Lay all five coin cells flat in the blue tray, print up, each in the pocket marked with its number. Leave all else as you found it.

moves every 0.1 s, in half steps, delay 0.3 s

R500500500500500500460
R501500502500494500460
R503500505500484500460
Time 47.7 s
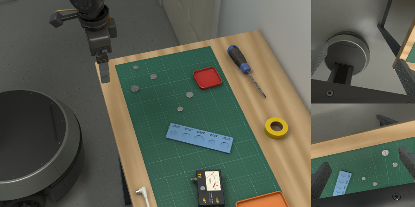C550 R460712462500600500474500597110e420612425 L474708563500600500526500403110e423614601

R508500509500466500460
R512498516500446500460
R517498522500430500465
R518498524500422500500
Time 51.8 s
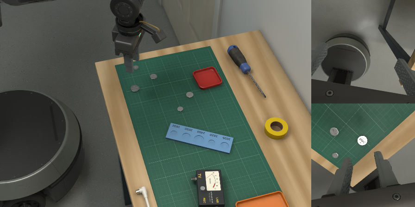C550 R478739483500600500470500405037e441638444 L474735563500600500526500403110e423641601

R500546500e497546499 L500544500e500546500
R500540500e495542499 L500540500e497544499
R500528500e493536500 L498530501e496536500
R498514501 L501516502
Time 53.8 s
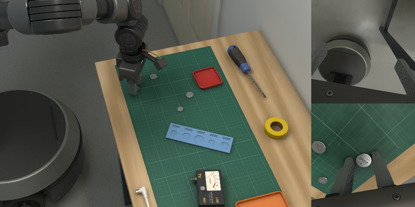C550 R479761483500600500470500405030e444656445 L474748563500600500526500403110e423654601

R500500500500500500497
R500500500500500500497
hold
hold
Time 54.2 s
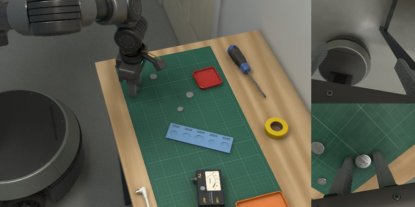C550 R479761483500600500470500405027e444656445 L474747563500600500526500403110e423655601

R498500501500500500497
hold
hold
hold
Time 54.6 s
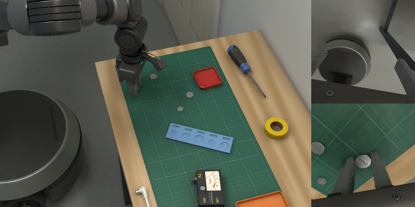C550 R479761483500600500470500405024e444656444 L474748563500600500526500403110e423655601

hold
R504490495500500500497
R514480488
R534472467
R552472445
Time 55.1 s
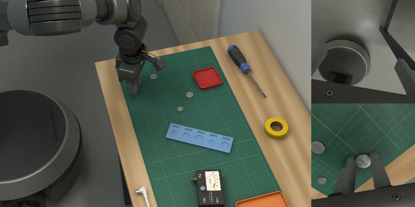C550 R479760483500600500470500405024e444656444 L474748563500600500526500403110e423655601

R568478429
R575484422
R578490419
R578492419
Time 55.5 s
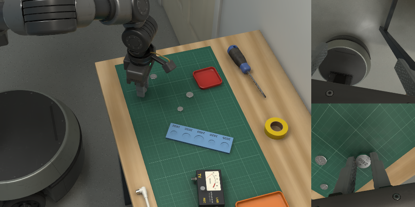C550 R488755473500600500470500405024e442655443 L474747563500600500526500403110e423654601

R578496419
R578498419
R578502419
R577504421
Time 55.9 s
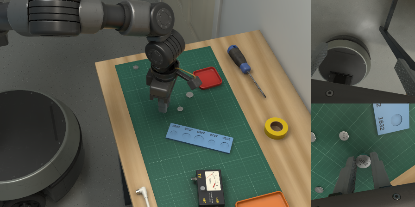C550 R503753457499600501470501405024e445658445 L474747563500600500526500403110e423654601

R569508431
R554512446
R532516468
R512518489
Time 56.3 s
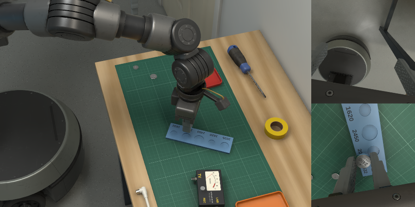C550 R517754442499600501470501405024e454666452 L474748563500600500526500403110e423654601

hold
R498504501
hold
hold
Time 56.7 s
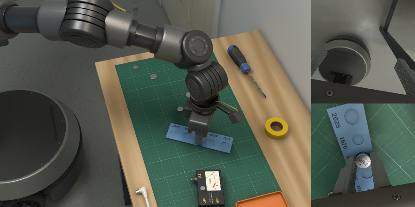C550 R521757437500600500470500405024e457671454 L474748563500600500526500403110e423654601

R498504501
R498508504
R498508504
R498506501
hold
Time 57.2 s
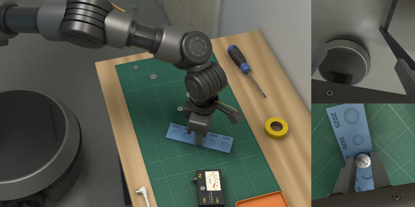C550 R521758438500600500470500405024e457671454 L474748563500600500526500403110e423655601

R500502500500500500505
hold
hold
hold
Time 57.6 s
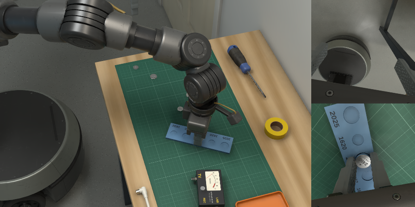C550 R521759438500600500470500405024e457672454 L474748563500600500526500403110e423655601

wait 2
R497488506
R493478516
R480470541
R469470566
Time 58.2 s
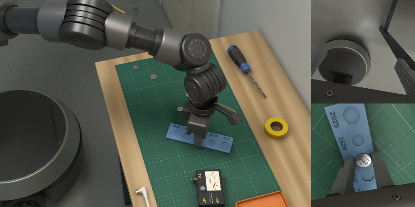C550 R521758438500600500470500405029e457671454 L474748563500600500526500403110e423655601

R459478590
R456490597e479466491
R460502587e486482492
R470510568
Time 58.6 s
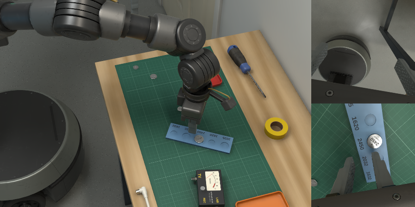C550 R516753450500600500470500405029e453663453 L474748563500600500526500403110e423655601

R482516538
R491518517
R498514504
R500506500
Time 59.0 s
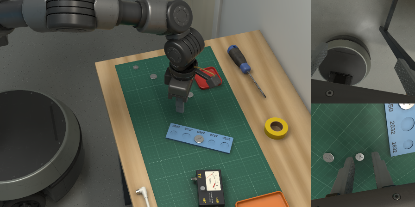C550 R510755463500600500470500405029e451660452 L474748563500600500526500403110e423655601

hold
hold
hold
R500508500500500500497
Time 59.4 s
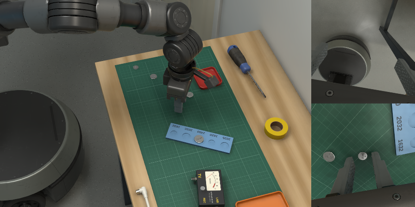C550 R510757464500600500470500405029e452661452 L474748563500600500526500403110e423655601

R501518502
R499522503
R499518503500500500497
hold
R500504500500500500497
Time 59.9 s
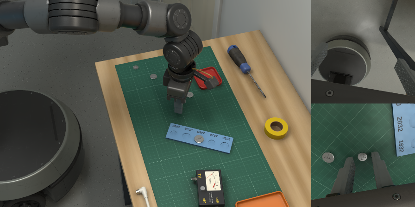C550 R510759464500600500470500405026e452663452 L474748563500600500526500403110e423655601

hold
R500500500500500500497
hold
R500498500500500500497
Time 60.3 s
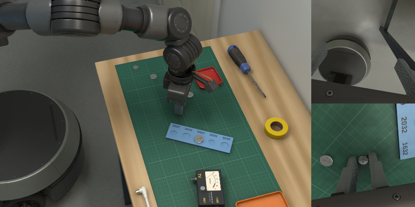C550 R510761464500600500470500405020e453664452 L474748563500600500526500403110e423655601

hold
R500500500
hold
hold
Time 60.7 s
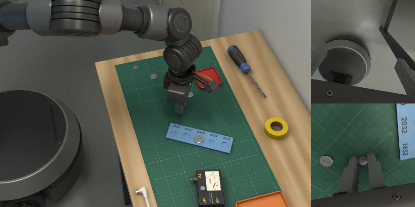C550 R510761464500600500470500405015e453663452 L474748563500600500526500403110e423655601

R500500500500500500496
R500500500500500500509
R500498500500500500508
R499490498
R498478492
R491468473
R486464448
